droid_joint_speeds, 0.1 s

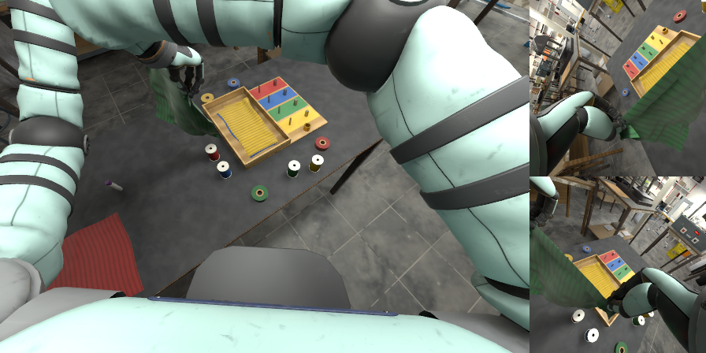R joints 118 2 -76 62 117 -119 167, 479 188 298, 0 24 -97, 77 -62 -15, 0, tips 13 33 105, 18 40 105, 3 38 105. L joints 64 42 -1 78 95 -130 19, 614 332 297, 0 25 -97, -77 62 16, 0, tips 14 -40 102, 17 -48 104, 3 -40 105. Torso joints 220. Base. Camera 144 6 582, 44 3 -90, 5 -100 -1

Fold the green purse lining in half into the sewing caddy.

[0.01, -0.04, 0.00, -0.05, 0.00, 0.00, -0.01, 1.00, 0.000, 0.000, 0.000, 0.000, 0.000, 0.000, 0.000, 0.000, 0.000, -0.01, 0.00, 0.02, -0.02, -0.01, 0.01, -0.03, 1.00, 0.000, 0.000, 0.000, 0.000, 0.000, 0.000, 0.000, 0.000, 0.000, 0.000, 0.027, -0.023, -0.41]
